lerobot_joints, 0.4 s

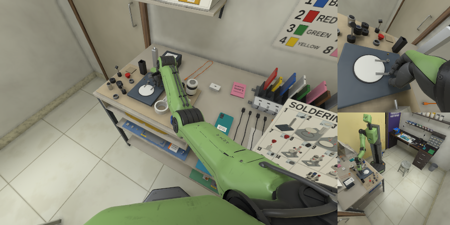R joints 51 -13 51 -65 -14, 720 -2 56, 3 -1 -100, 93 36 2, 13, tips 15 32 124, 23 59 125, 6 61 125, -10 40 66. Torso joints 699. Base. Camera 118 -8 604, 57 -6 -82, -11 -99 0
{"j1.pos": 50.8, "j2.pos": -12.5, "j3.pos": 51.0, "j4.pos": -65.0, "j5.pos": -14.3, "grip.pos": 14, "thumb_x.pos": 15.0, "thumb_y.pos": 31.9, "thumb_z.pos": 124.3, "index_x.pos": 23.2, "index_y.pos": 58.9, "index_z.pos": 124.9, "middle_x.pos": 6.1, "middle_y.pos": 61.4, "middle_z.pos": 124.7, "ring_x.pos": -9.9, "ring_y.pos": 40.1, "ring_z.pos": 65.9, "t1.pos": 698.8, "forward.pos": 0.0, "left.pos": 0.0, "turn_left.pos": 0.0}

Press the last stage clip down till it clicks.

{"j1.pos": 51.3, "j2.pos": -12.5, "j3.pos": 52.3, "j4.pos": -68.2, "j5.pos": -14.5, "grip.pos": 20, "thumb_x.pos": 14.9, "thumb_y.pos": 31.8, "thumb_z.pos": 124.3, "index_x.pos": 25.2, "index_y.pos": 70.9, "index_z.pos": 127.9, "middle_x.pos": 6.0, "middle_y.pos": 61.4, "middle_z.pos": 124.7, "ring_x.pos": -9.9, "ring_y.pos": 40.0, "ring_z.pos": 65.8, "t1.pos": 698.7, "forward.pos": 0.0, "left.pos": 0.0, "turn_left.pos": 0.0}
